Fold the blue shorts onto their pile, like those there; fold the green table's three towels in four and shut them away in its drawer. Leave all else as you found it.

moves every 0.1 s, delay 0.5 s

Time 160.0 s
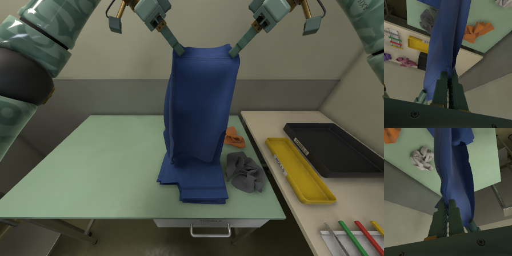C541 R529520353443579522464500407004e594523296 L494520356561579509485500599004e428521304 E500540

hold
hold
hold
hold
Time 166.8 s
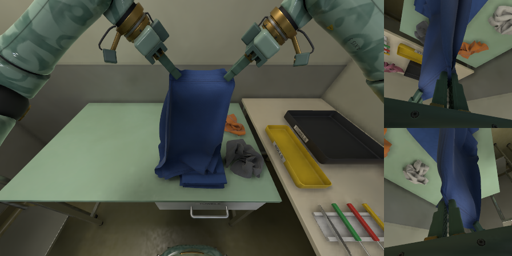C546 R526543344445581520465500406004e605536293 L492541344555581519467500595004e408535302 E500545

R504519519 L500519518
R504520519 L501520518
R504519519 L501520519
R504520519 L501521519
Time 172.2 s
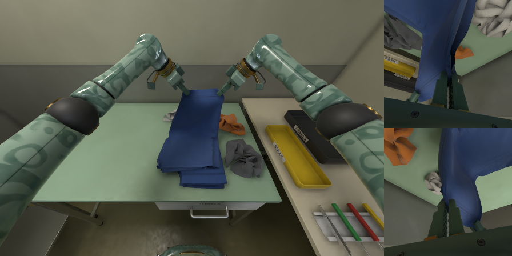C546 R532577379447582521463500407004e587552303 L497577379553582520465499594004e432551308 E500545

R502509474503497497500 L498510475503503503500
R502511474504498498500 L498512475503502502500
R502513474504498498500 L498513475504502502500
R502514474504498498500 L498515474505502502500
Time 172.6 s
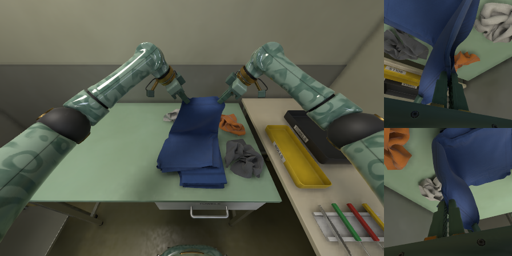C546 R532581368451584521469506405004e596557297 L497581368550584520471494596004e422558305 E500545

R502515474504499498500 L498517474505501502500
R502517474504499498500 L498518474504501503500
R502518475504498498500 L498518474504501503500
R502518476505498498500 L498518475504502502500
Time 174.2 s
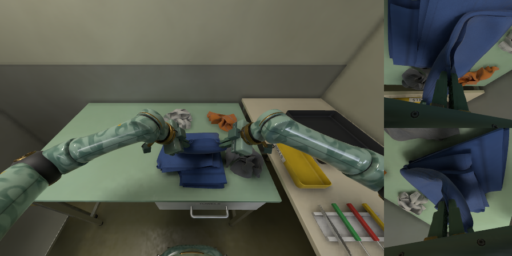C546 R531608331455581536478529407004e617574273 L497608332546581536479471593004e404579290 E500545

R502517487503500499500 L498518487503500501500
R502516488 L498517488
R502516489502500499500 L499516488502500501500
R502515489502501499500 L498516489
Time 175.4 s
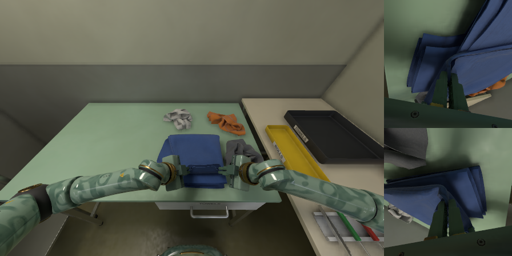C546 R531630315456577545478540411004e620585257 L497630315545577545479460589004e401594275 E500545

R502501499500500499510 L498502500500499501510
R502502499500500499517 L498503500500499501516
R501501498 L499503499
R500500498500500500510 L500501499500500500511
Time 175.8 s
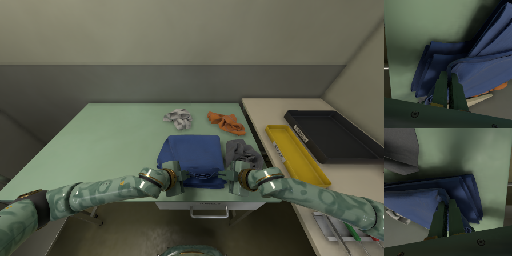C546 R531634313456576547478541412004e620586255 L496634313546576546479459589005e400596272 E500545

R500500498 L499500498
R501500498500500500503 L499500497500500500503
R502499496 L498499495
R504498493 L497498493
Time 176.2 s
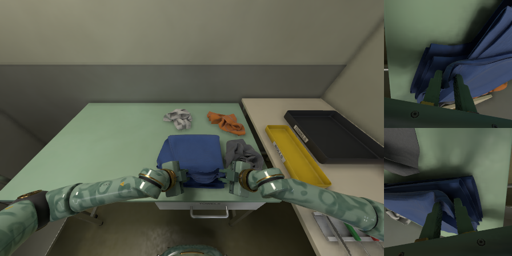C546 R532634313456577547478541412021e620586254 L496634313545576546479459589021e400596272 E500545

R506496491 L494496491
R507494490500500500505 L493495490500500500505
R508493491 L492494492
R509494493499501500500 L492493494499500500500
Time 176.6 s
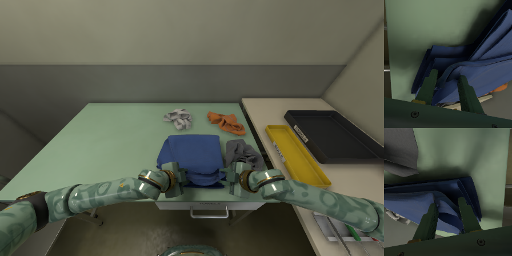C546 R532634312456577547478541412034e620586254 L496635312545576546479459589035e400596271 E500545

R509493497494504499500 L491492497495497501500
R508491500489507499500 L491491499490493502500
R508489501487508499500 L492489501487491502500
R509488501487509498500 L492487502487491502500
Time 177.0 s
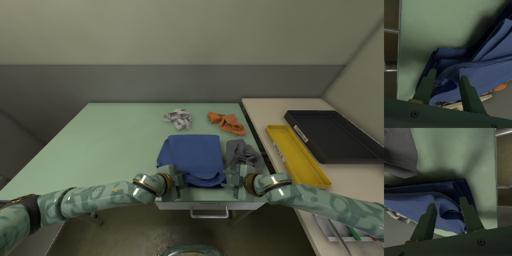C546 R535632308456577547478542412039e624583251 L493633308545576546479459589040e397595269 E500545

R509486501487509498500 L492485502487491502500
R509484502487509498500 L491484502487491501500
R510484503487508498500 L490484503487491501500
R510483503487508498500 L489483503487491502500
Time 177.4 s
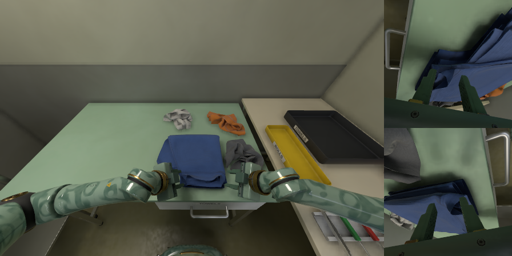C546 R538629307460582542472532410039e625580252 L489629308541581541474467591040e396594270 E500545

R511482503487509498500 L488482503487491502500
R511482503487510498503 L487481503487491502503
R512481504490511497500 L485481504490489503500
R512481507493513495500 L484480505494486504500
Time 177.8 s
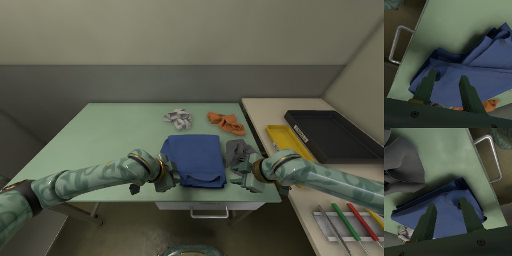C546 R542623308467589530460516410039e625576258 L486623309534589530462484591040e397589277 E500545

R513480509494514493500 L481480507496485504500
R514479511494514493505 L479479509496486504505
R515478514494515493500 L476478511496485505500
R515478515494515493500 L475478511496485505500
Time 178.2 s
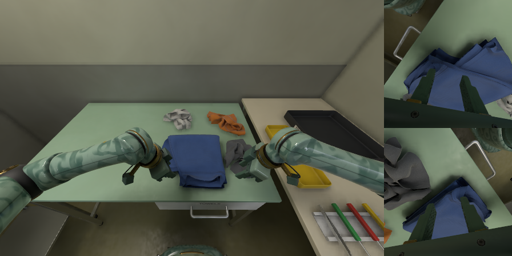C546 R547614309473595517446500416042e625569265 L480615310527595517449500586043e396579284 E500545

R516476516494514493500 L473476512496485505500
R515477515494513494500 L474477512496487504500
R509486510496509496500 L483486507497492502500
R503495504499503498503 L494495502499497501503
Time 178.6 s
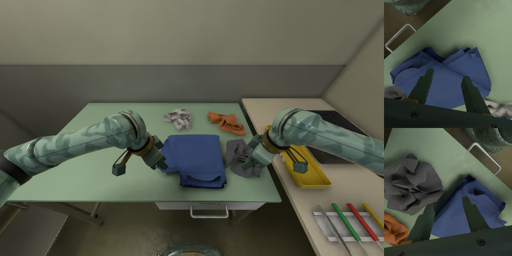C546 R553607313484598513432499427047e624564270 L472607314519597516433501574048e393571287 E500545

L500499500
hold
hold
hold
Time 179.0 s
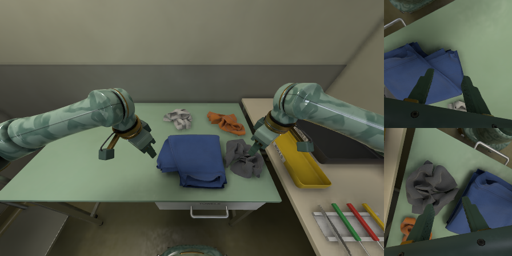C546 R559597320495600506418499443047e621555277 L461597319510599513419500559048e388558288 E500545

hold
R494513501500506500497
R488527502500513500496
R486532503501515501500
R486532502501515501500
R488530502501515500500
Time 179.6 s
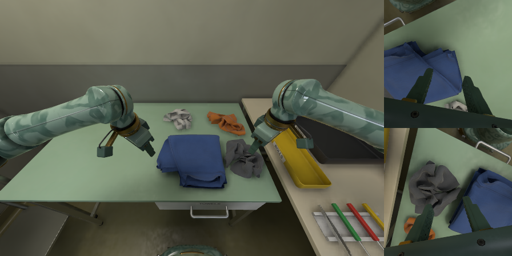C546 R559597320496600507418500443050e621555277 L461597319509599513419500558051e388558288 E500545

R489529502501516500497e489519502
R491527502501515501500
R493526501501515501500
R495526500502515500500
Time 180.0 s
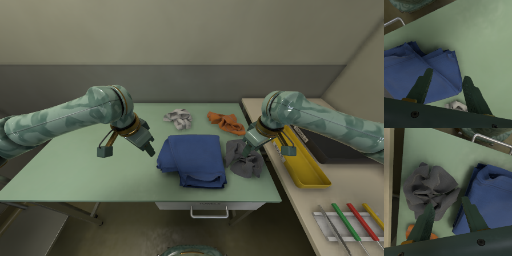C546 R555608321496600507409500458046e617561280 L461597319509599513419500558051e389558288 E500545

R497525500501514500500
R498525500501509500500
R500525500
R500524499
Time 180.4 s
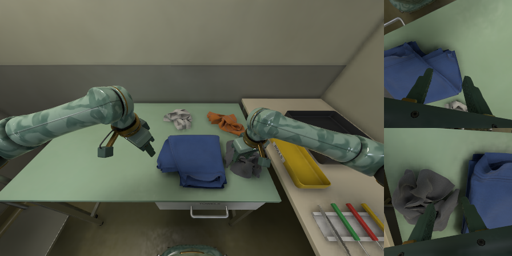C546 R551619322498600509403500477043e614568281 L461598319509599513419500558051e389558288 E500545

R500522499
R500520499
R500517499
R500514500
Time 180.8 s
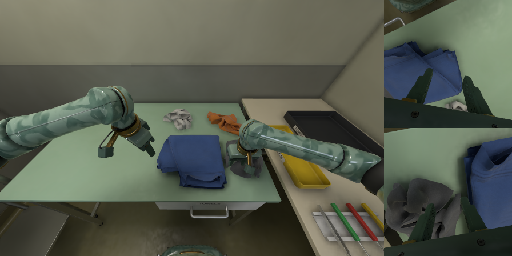C546 R549631323500600510400500496043e611573280 L461598319509599513419500558051e389558288 E500545

R500511500
R499508499
R500505500
R500503500
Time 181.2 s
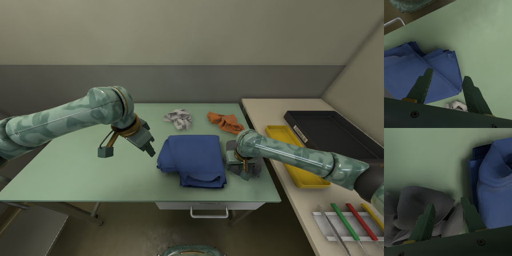C546 R549640323500599510400500496043e610578278 L461598319509599513419500558051e388558288 E500545

hold
R500499499500500501497
hold
hold
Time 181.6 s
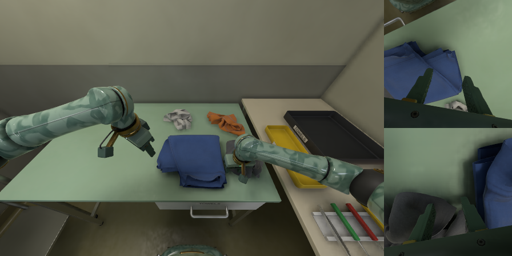C546 R549646323500599510400500496043e609581277 L461598319509599513419500558051e388558288 E500545

hold
hold
R500500500500500500495
hold
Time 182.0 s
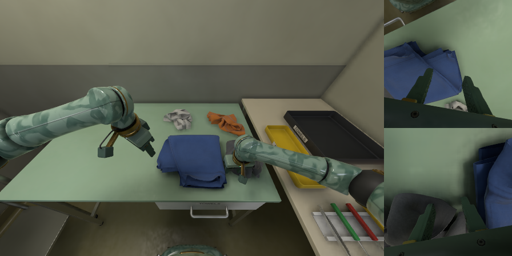C546 R549646323499599511400500496040e609581277 L461598319509599513419500558051e388558288 E500545

R500500500500500500496
hold
R500500499500500500497
hold
hold
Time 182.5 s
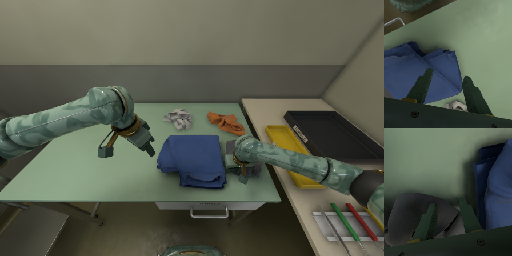C546 R549646323499599511400499496035e609581277 L461598319509599513419500558051e388558288 E500545

hold
R500500500500500500496
hold
R500500500500500500497
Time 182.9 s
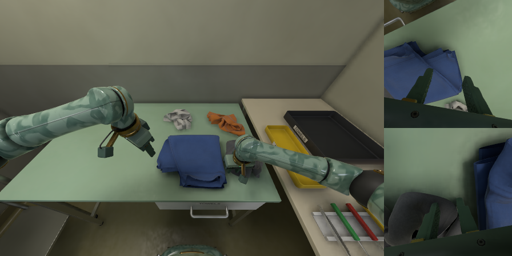C546 R549646323499599510400499496028e609581277 L461598319509599513419500558051e388558288 E500545

hold
hold
hold
R499500500500500500496
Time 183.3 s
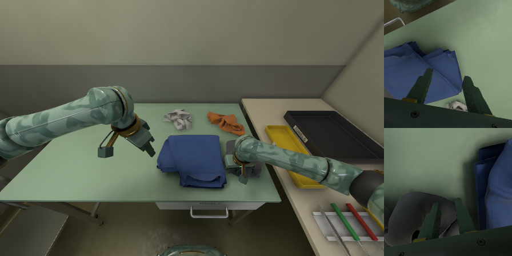C546 R549646323499599510400500496024e609581277 L461598319509599513419500558051e388558288 E500545

hold
R500500499
hold
R500500499500500500496
R500500500
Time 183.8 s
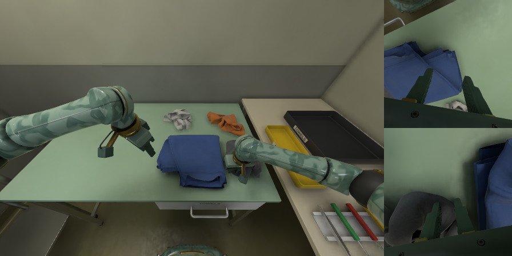C546 R549646323499599510400500496017e609581277 L461598319509599513419500558051e388558288 E500545

R500500500500500500497
hold
hold
hold
R500500500500500500497
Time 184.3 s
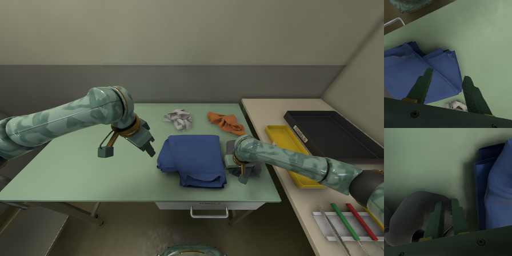C546 R549646323499599510400500496013e609581277 L461598319509599513419500558051e388558288 E500545

hold
hold
hold
R500500499500500500497
hold
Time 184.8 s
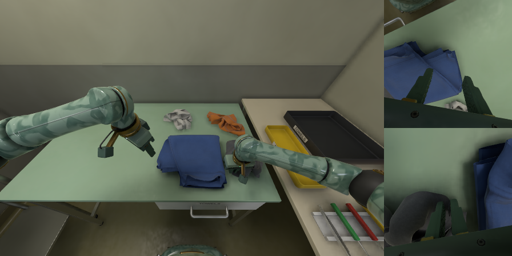C546 R549646323499599510400500496010e609581277 L461598319509599513419500558051e388558288 E500545

hold
R500500500
hold
hold
hold
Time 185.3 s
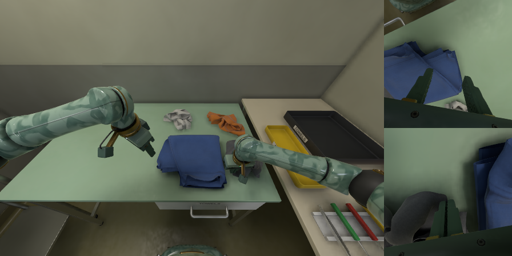C546 R549646323500599510400500496001e609581277 L461598319509599513419500558051e388558288 E500545

hold
R502492500
R503483501
R504479502
R505478501
R505479501
R504479502
R505479502
